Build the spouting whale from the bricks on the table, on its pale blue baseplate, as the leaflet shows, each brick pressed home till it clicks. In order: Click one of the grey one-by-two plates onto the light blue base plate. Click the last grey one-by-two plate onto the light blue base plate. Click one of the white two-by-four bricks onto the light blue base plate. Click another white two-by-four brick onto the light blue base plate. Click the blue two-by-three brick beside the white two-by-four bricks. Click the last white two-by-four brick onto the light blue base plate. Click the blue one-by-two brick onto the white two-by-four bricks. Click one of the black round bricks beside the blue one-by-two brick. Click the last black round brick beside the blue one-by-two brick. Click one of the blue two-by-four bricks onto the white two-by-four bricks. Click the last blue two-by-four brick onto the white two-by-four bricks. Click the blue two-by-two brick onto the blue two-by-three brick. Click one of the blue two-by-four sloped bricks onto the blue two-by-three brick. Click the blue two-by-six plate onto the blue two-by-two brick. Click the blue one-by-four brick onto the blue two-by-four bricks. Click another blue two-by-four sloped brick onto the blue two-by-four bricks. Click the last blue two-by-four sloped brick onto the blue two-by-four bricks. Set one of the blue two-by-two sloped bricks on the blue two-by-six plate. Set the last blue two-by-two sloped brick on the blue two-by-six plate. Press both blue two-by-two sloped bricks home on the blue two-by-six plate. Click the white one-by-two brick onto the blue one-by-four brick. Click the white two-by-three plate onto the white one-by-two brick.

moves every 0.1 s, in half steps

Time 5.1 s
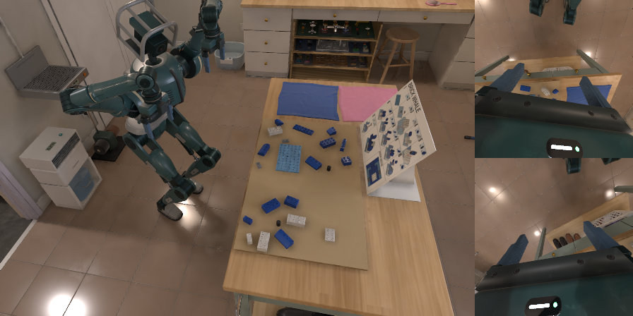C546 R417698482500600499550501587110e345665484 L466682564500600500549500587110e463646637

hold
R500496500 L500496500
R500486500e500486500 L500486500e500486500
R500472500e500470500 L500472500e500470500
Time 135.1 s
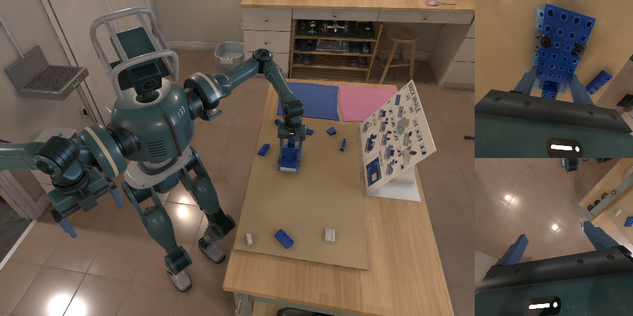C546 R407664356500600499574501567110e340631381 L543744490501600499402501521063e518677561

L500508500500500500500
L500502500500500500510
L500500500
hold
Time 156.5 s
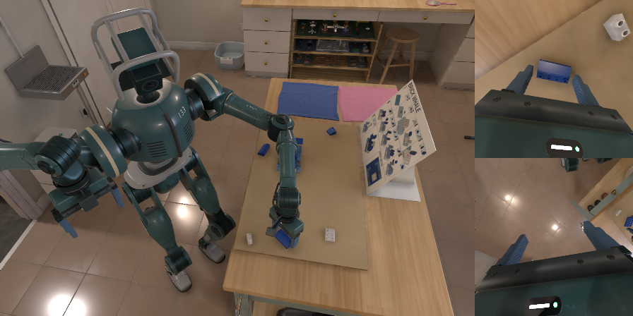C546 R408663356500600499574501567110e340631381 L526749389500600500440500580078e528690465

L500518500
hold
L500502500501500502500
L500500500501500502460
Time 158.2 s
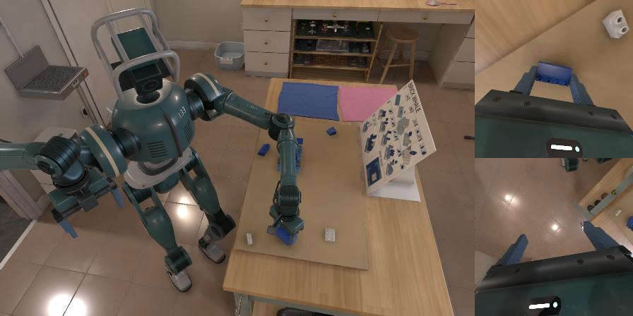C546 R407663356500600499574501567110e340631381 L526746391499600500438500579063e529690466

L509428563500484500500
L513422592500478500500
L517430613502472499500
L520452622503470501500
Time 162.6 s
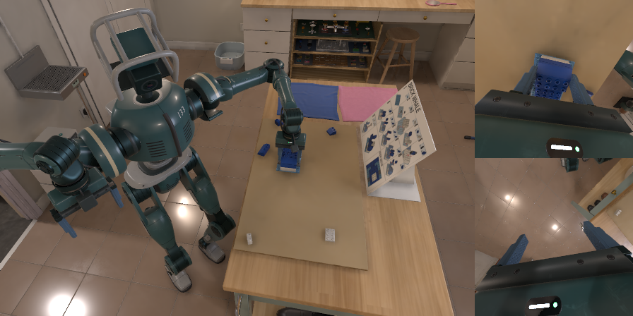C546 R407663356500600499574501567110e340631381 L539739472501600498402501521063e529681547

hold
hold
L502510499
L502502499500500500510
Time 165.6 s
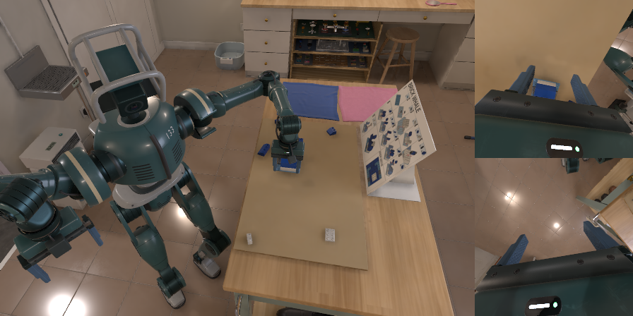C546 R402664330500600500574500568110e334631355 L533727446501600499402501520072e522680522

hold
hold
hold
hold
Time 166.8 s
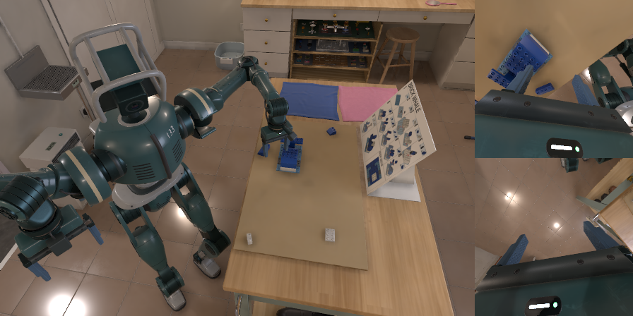C546 R402663331500600499574501567110e334631355 L524727474501600499410501457078e499674546

L458530625501414502500e354478565
L462552607501426502500e371478543
L470568582503444501500e405484526
L483558551503466501500
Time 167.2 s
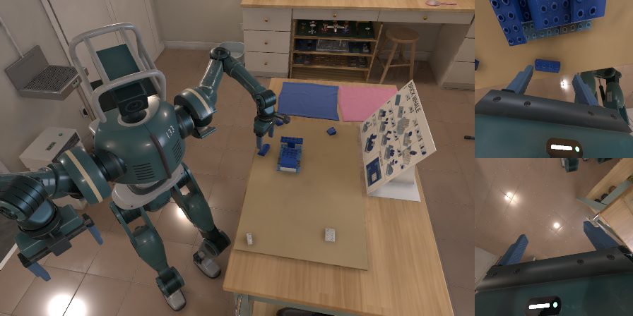C546 R402663331500600499574501567110e334631355 L517737497500600500445500416078e472670556

L494540523502484499500
L499520507
L499506503500500500500
hold
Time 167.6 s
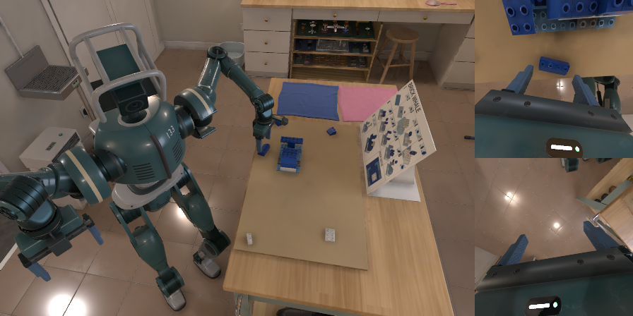C546 R402663331500600499574501567110e334631355 L516743500500600500452500412078e469669556

hold
hold
L502508499
L502520499501502502500
L502530499
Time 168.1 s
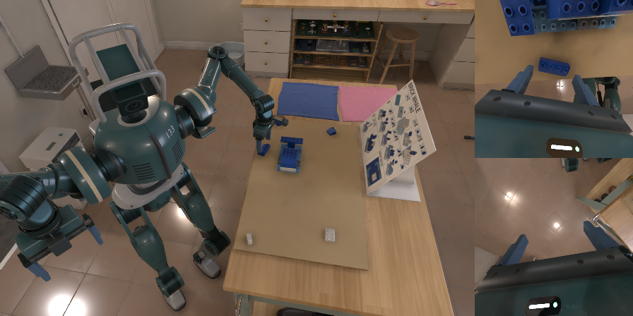C546 R402663331500600499574501567110e334631355 L516745500500600500451500413078e471669556

L500534500
L501526502
L500516500
hold
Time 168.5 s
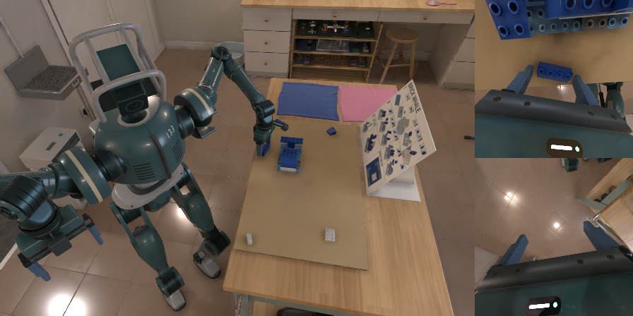C546 R402663331500600499574501567110e334631355 L516750500499600500451500413078e473669556

hold
hold
L500500500500500500460
L500500500500500500460
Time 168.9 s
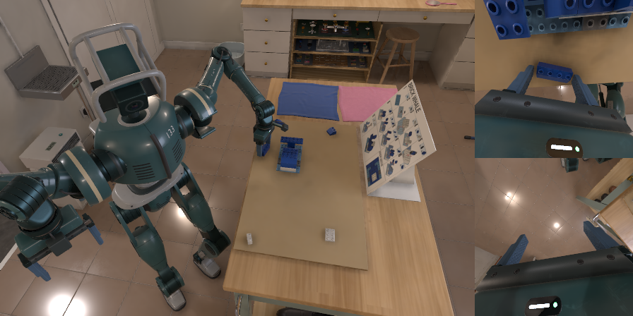C546 R402663331500600499574501567110e334631355 L516750500499600500451500413071e473669556

L500500500500500500460
L500500500500500500460
L500500500500500500490
L500500500500500500490
L500500500500500500490
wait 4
L505484497500506500500e496508502
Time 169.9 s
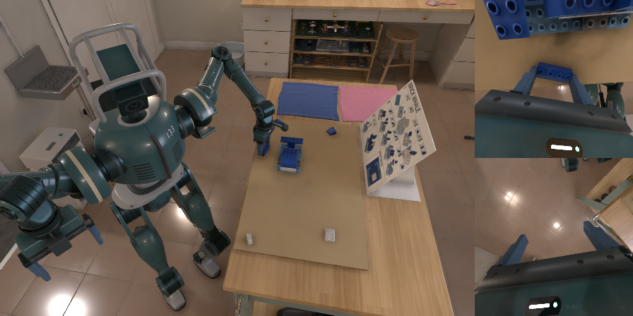C546 R402663331500600499574501567110e334631355 L516750500499600500451500413063e473669556

L510464493500514500500
L525436483500536500500
L540418473500558500500
L555422463498578501500e559512484
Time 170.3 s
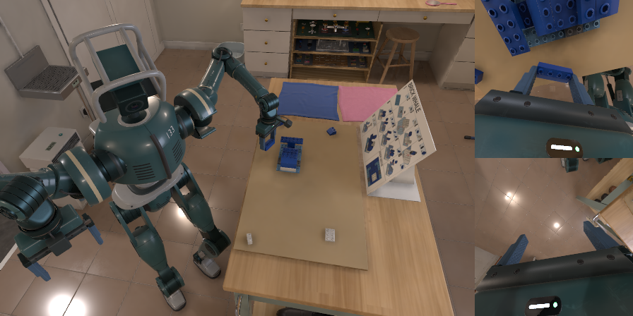C546 R402663331500600499574501567110e334631355 L521738496500600500431500428063e476670555

L566440458498592501500e574518478
L571464455500598500500e585516468
L567486455500594500500e580512464
L557498462500582500500e564510467
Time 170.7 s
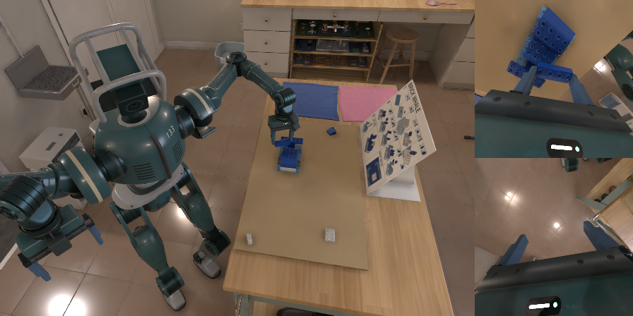C546 R402663331500600499574501567110e334631355 L535729487500600500401500489063e493673549

L544504471499564498500e544508476
L527510482499540498500e526504485
L512514492500518500500e511504495
L504510498500506500500
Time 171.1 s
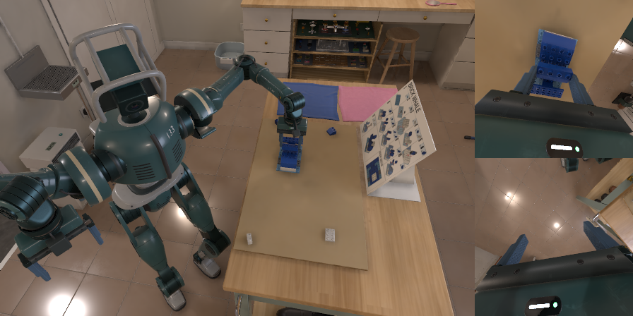C546 R402663331500600499574501567110e334631355 L542731483500600500402500521063e499674545

hold
hold
hold
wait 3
L503508501
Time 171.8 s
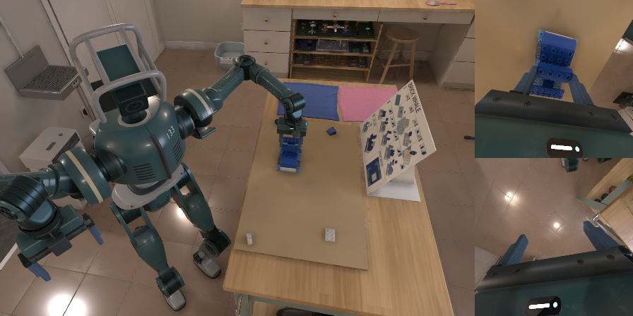C546 R402663331500600499574501567110e334631355 L542732483500600500402500522063e499675545

L504514503497498499500
L504520503
L501520502
L499518498
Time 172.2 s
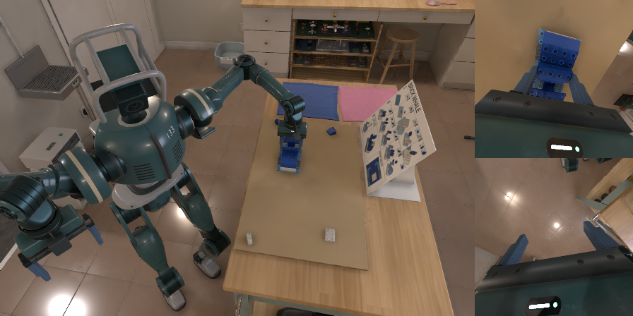C546 R402663331500600499574501567110e334631355 L542736483501600499402501521063e499674545

L500514496
L501514497
L500514500
hold
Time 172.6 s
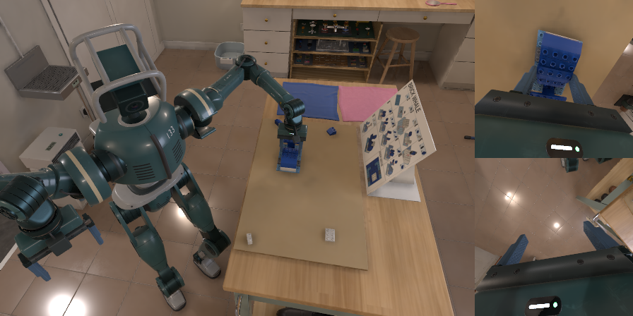C546 R402663331500600499574501567110e334631355 L542738483501600499402501521063e500674545

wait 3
L499502498
L497502499
hold
L497508499
L500512500
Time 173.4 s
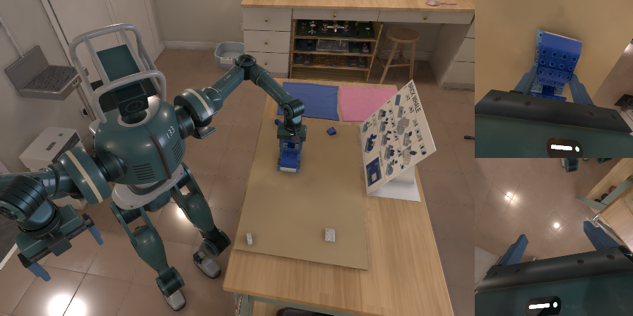C546 R402663331500600499574501567110e334631355 L542738483501600499402501521063e500674545

L500514500500500500500
L500520500
L500524500
L500526500
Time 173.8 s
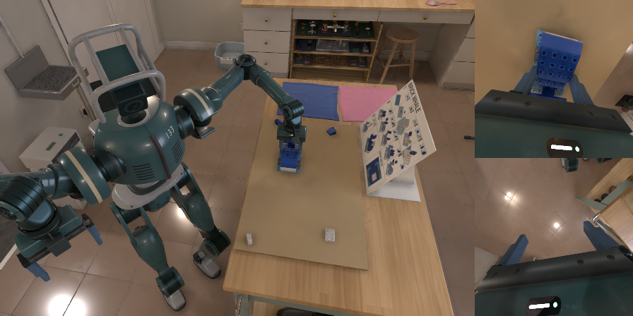C546 R401664331500600499574501567110e334631355 L542739483502600499402502521063e500674545

hold
hold
hold
L500510500
L500502500500500500510
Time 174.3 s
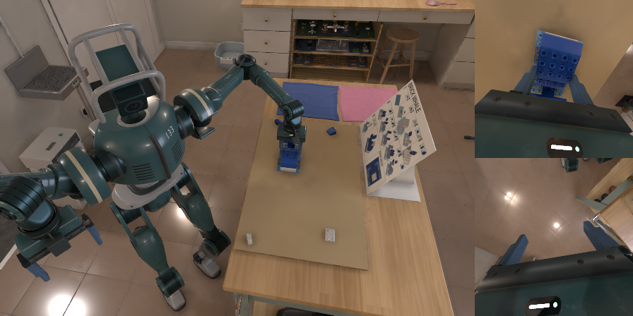C546 R402664331500600499574501567110e334631355 L542740483501600499402502521063e500674545

L500500500
hold
hold
hold
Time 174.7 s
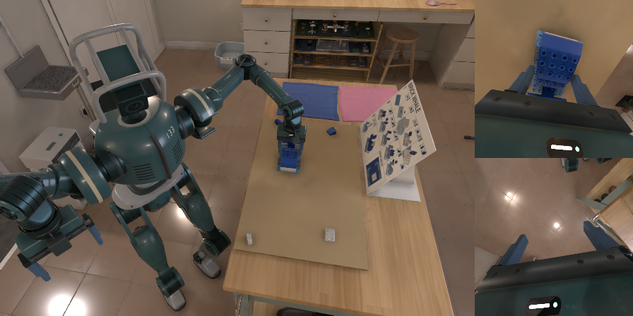C546 R402663331500600499574501567110e334631355 L542740483502600499402502521073e499674545

hold
L502486499500498500500
L504472503500494500500
L516462514500480500500
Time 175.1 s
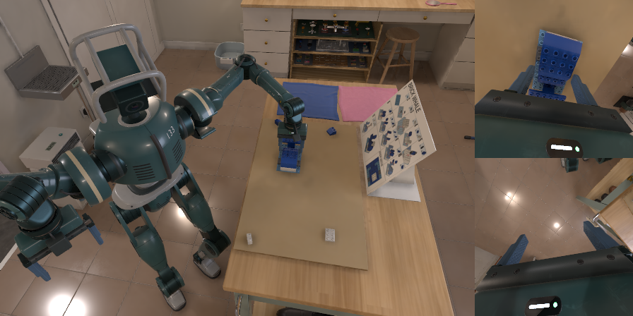C546 R402663331500600499574501567110e334631355 L543736483502600499402502518073e499674545

L532462528500462500500
L554476544500440500500e502504499
L569492557500422500473e505506497
L579500563500412500500e513502491
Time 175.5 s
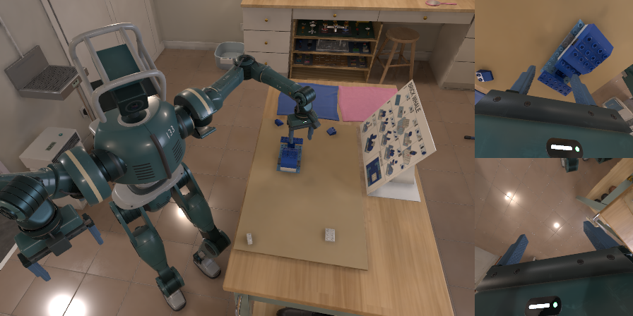C546 R402663331500600499574501567110e334631355 L555731493501600499405501470065e499674545

L581502567500408500500e517504489
L582500568500406500500e525506483
L582500568502406499500e531506477
L581500567502408499500e536508473
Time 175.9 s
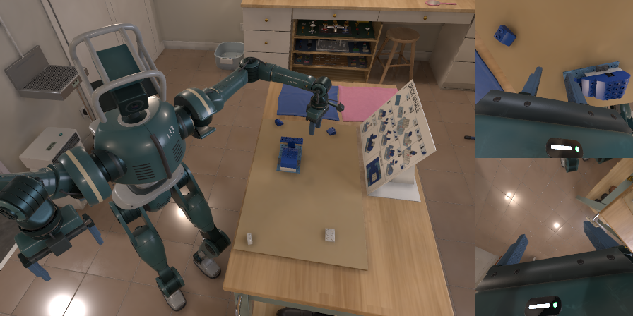C546 R402664331500600499574501567110e334631355 L573731507500600500446500416046e504675542

L583502566502408499500
L583506566502408499500
L579514563500410500500
L566532554502424499500
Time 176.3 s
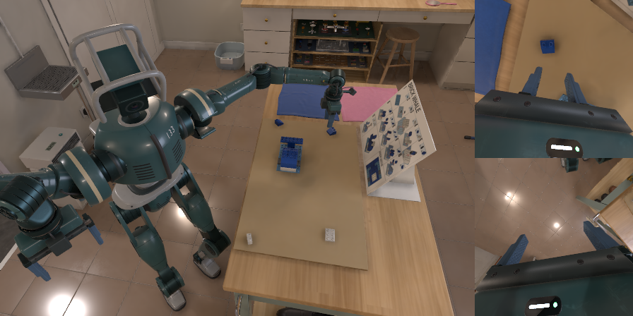C546 R402663331500600499574501567110e334631355 L590734521499600499509499400046e514678533

L552550541502442499500
L532548524502466499500
L517536512501484497500
L504520504
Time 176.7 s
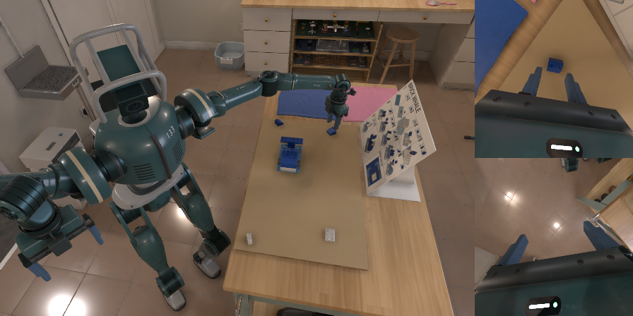C546 R402663331500600499574501567110e334631355 L596742525500600499532499405046e521682524

hold
hold
hold
hold
L504510498
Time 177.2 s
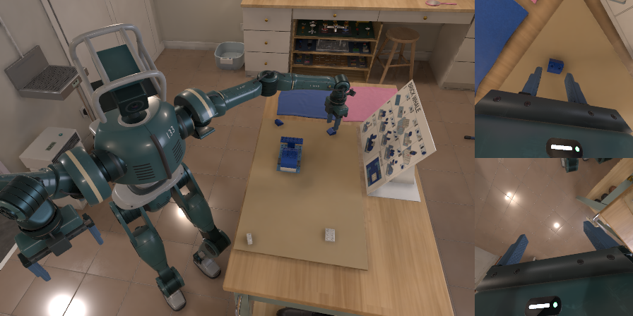C546 R402663331500600499574501567110e334631355 L596743525500600499531499405046e521682525

L505522497503502501500
L505534497
L502538499500502500500
L500530500
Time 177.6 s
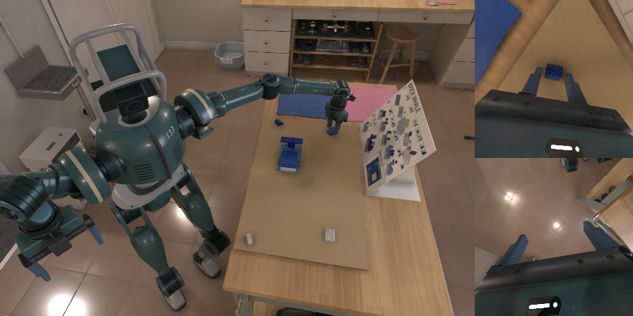C546 R402663331500600499574501567110e334631355 L597750525500600500530500405046e522684522

L500518500
hold
hold
L501500502500500500460
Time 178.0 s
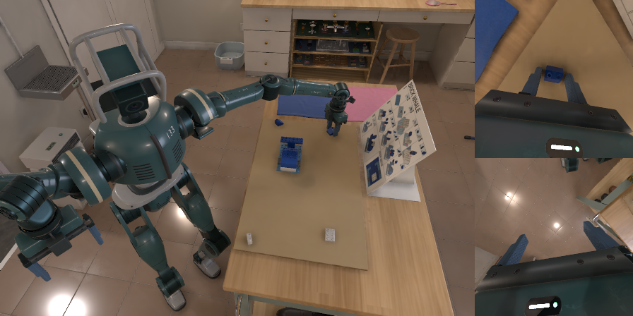C546 R402663331500600499574501567110e334631355 L597752525500600500530500405046e522684522

L501500502500500500460
L500500500500500500460
L500500500500500500467
hold
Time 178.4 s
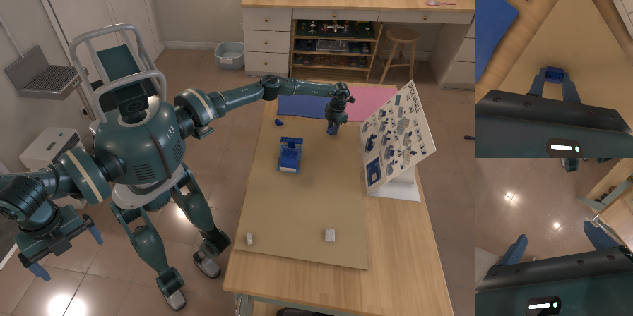C546 R402663331500600499574501567110e334631355 L597752525500600500530500405031e522684521

hold
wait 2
L494486496500502500500
L484470490500506500500
L465450480500512500500
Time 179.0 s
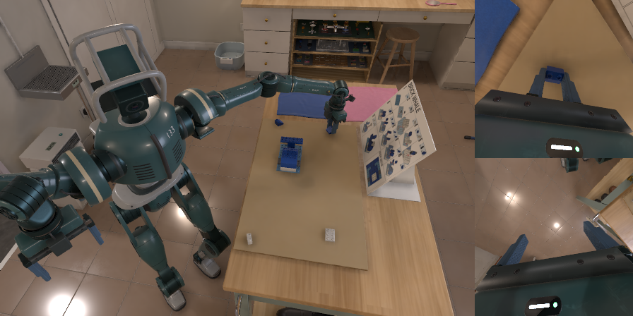C546 R402663331500600499574501567110e334631355 L594747524500600500527500404031e521683525

L448436468500518500500
L428436456500526500500
L409448445499532503500e438476563
L397464438499536503500
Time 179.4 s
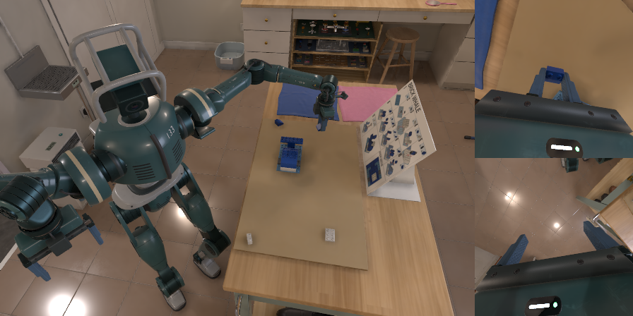C546 R402663331500600499574501567110e334631355 L578735514501600501507501400031e508676538

L392484434499538503500
L397496438499538503500
L413500448499532503500
L439506464499522503500
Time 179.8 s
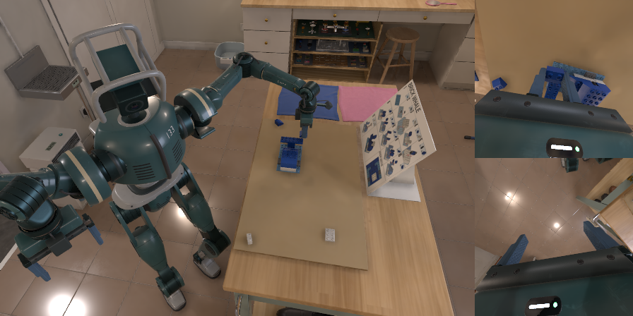C546 R402663331500600499574501567110e334631355 L558734502501600501482501402031e498672546

L468514481499512503500
L487516491
hold
hold
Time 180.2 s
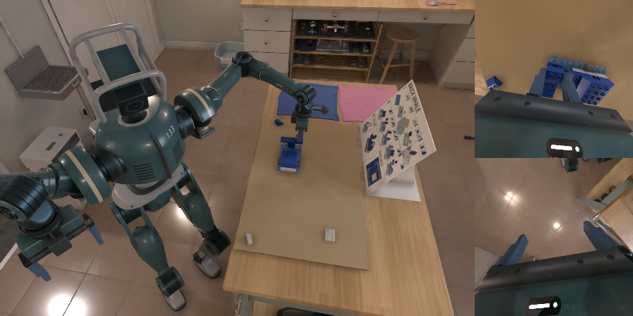C546 R402663331500600499574501567110e334631355 L555736500500600501479501402031e496672547

hold
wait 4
L502504499497502499500
L504510500496502497500
L503510501
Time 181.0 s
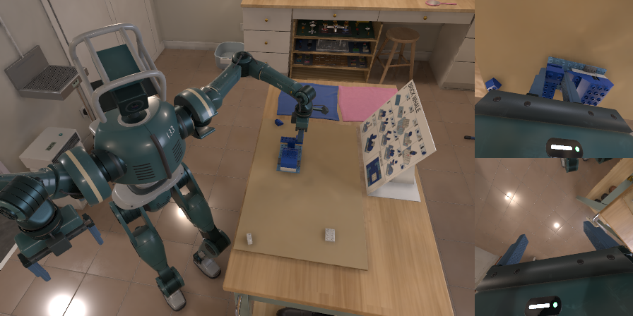C546 R402663331500600499574501567110e334631355 L555737500501600499478499402031e496672547

L500510500
hold
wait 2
L498504501
Le500506500
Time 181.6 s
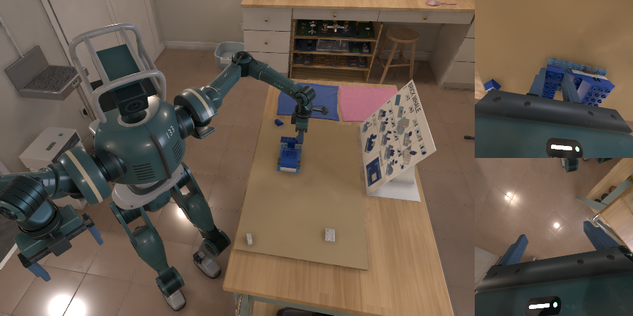C546 R402664331500600499574501567110e334631355 L555737500501600499478499402031e496671547

L497504499
L499504498
L500504500
L501502502
hold
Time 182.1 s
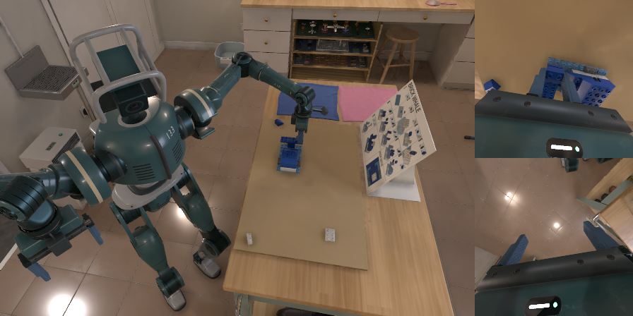C546 R402663331500600499574501567110e334631355 L555738500501600499478499402031e496672547

L498502501
hold
L500502500
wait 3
L500500500500500500510
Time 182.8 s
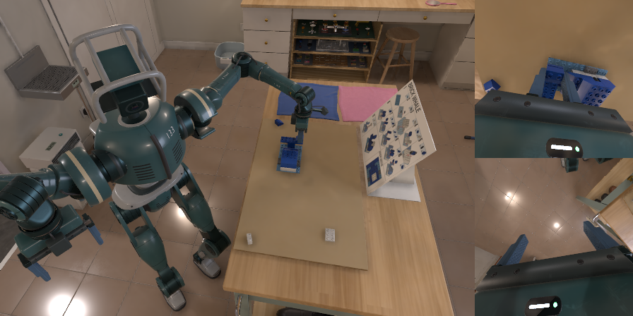C546 R402663331500600499574501567110e334631355 L555738500501600499478499402031e496672547

L500500500500500500509
hold
hold
hold
hold
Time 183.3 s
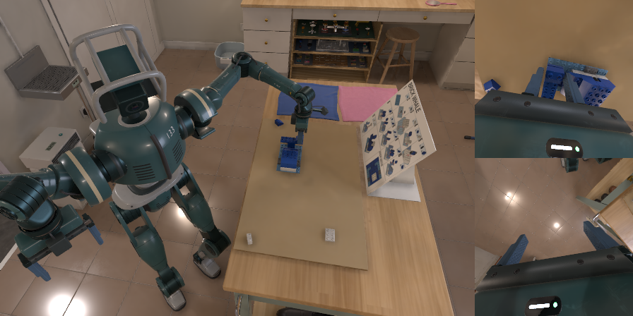C546 R402663331500600499574501567110e334631355 L555738500501600499478499402040e496672547

L500488500
L499476503
L495462516500494500500
L486458534500484500500
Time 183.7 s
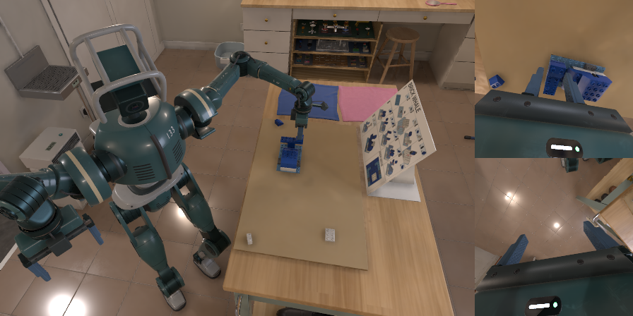C546 R402663331500600499574501567110e334631355 L554732502501600499481499402040e494672548

L474470563500470500500e446496527
L465486585500460500506
L458498602501452502500
L453504611501448502500
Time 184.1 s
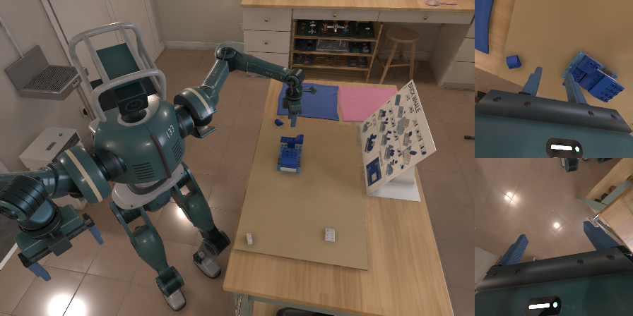C546 R402664331500600499574501568110e334631355 L547729521501600500512500401046e481669554

L454514613501448502500e418492519
L456528608501452502500e429502514
L466548587500460500500
L474558563500470500500
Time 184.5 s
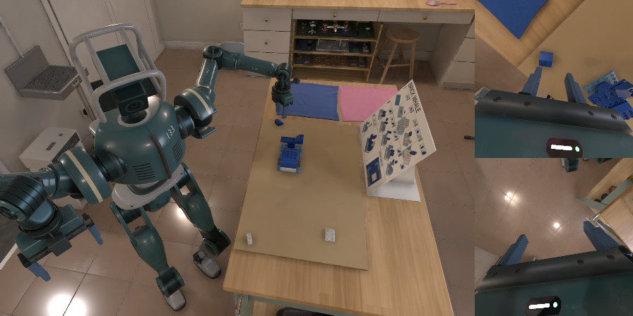C546 R402663331500600499574501567110e334631355 L539737542501600499544499410046e466669557

L485550537501484502500
L492532515501494502500
L497516504
hold
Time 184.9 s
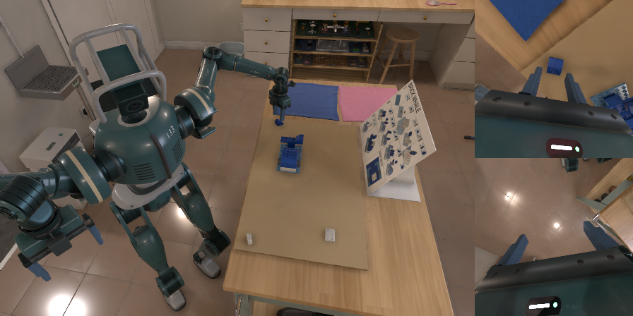C546 R402663331500600499574501567110e334631355 L537743545500600499548500412046e465670557

hold
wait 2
L502510499
L504522498499500498500
L504534500
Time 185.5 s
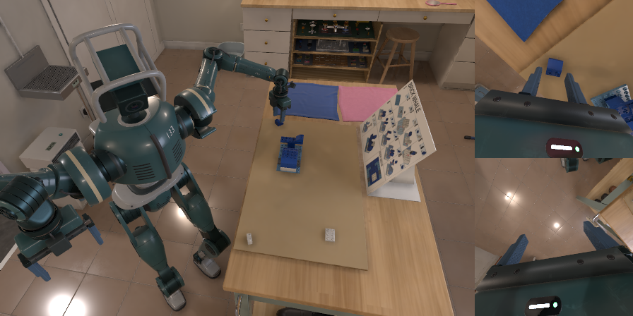C546 R402663331500600499574501567110e334631355 L537745545500600499548499412046e465670557

L503540501e507516501
L500530500e503512501
L500516500e504506500
L500506500e498506501
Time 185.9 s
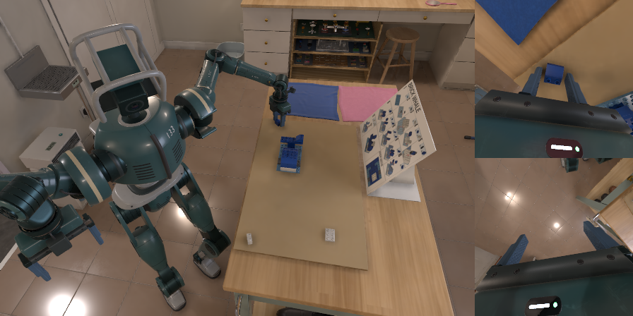C546 R402663331500600499574501567110e334631355 L538751545501600499548499412046e467673557

Le500500500
hold
L500500500500500500460
L500500500500500500460
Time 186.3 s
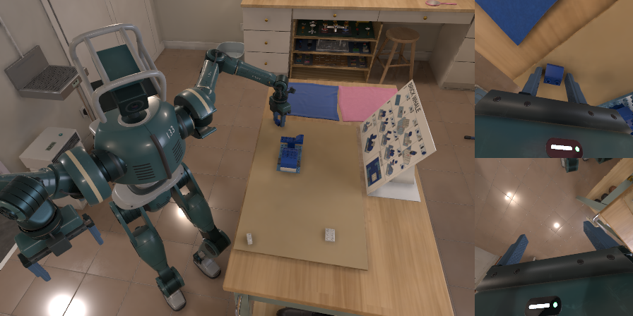C546 R402663331500600499574501567110e334631355 L538752545501600499548499412043e467673557

L500500500500500500460
L500500500500500500467
hold
hold
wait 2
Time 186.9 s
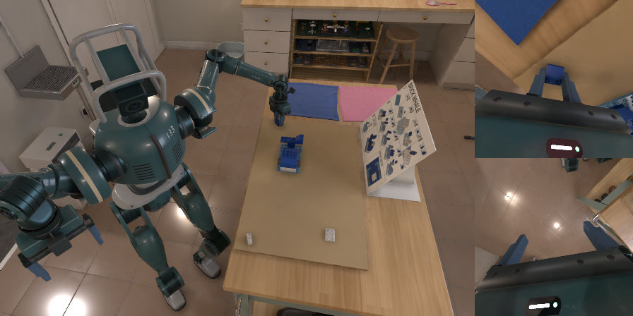C546 R402663331500600499574501567110e334631355 L538752545501600499548499412031e467673557

L500488496500502500500
L502474486500506500500
L501450462500518500500
L501432436500532500500e504488498
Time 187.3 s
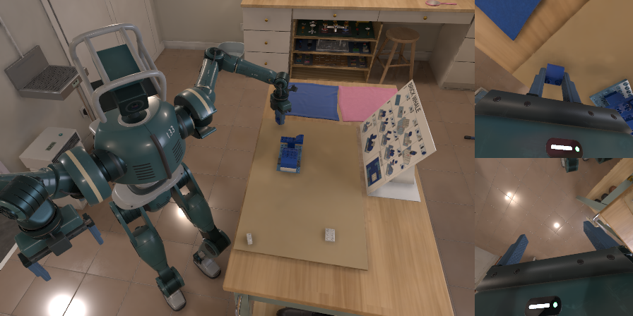C546 R402663331500600499574501567110e334631355 L538744540501600499540499408031e466671557

L501432410501544502500e514492497
L505446390501554502500e531492495
L505468381501560502500e549496491
L505486385500556500500e557506489
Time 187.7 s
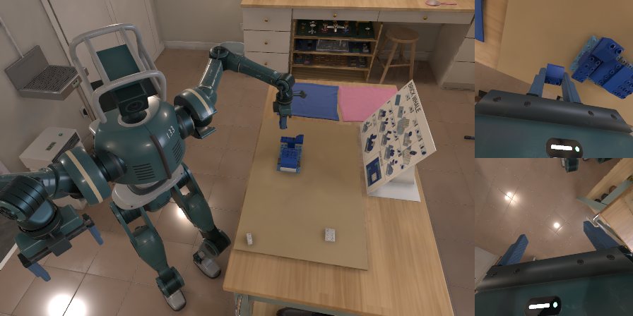C546 R402664331500600499574501567110e334631355 L538734517500600501501501400031e473669556

L502498407498546501500
L501502432498534501500
L501510462500520500500
L500514482500508500500
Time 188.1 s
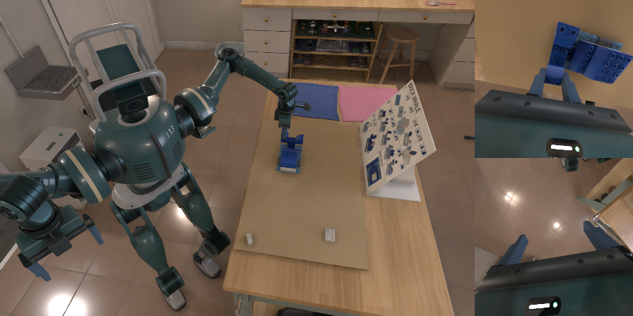C546 R402664331500600499574501567110e334631355 L538735504500600501479501402031e482670553

L500512496
hold
L500500500500500500500
L500500500
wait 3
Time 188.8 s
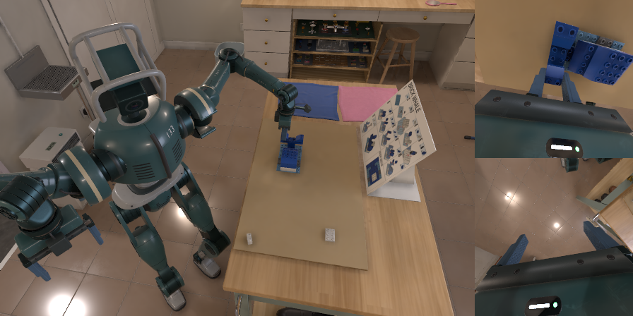C546 R402663331500600499574501567110e334631355 L538736504500600500479500402031e483670553

L500504500497502499500
L500508500
L501510502
L501508502
